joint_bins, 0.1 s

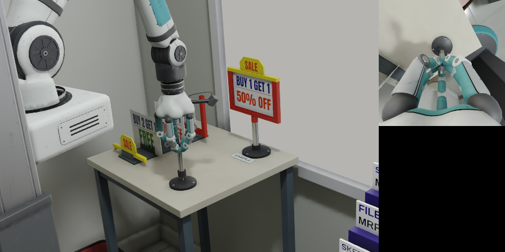R joints 1 34 127 0 18 -163, 458 -4 113, 0 0 -100, -96 29 0, 9, tips 0 -12 146, 12 -4 147, 8 10 146, -8 10 146, -12 -4 147. Torso joints 682. Base. Camera -573 -978 707, 69 63 -36, 64 -76 -9

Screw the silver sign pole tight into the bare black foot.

128 130 127 128 127 128 0 128 128 128 128 128 128 128 128 128 128 128 128 128 128 128 128 128 128 128
